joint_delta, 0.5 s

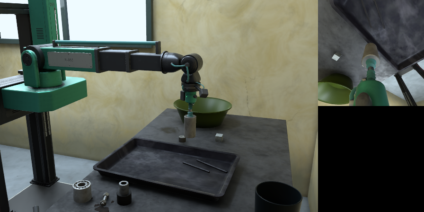R joints 6 91 117 112 0 -91 -152, 756 -76 159, 0 0 -100, -56 -83 0, 0. Torso joints 518. Camera 1017 -1131 508, -33 90 -28, 94 34 0

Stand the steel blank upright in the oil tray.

R599478499499501521494500
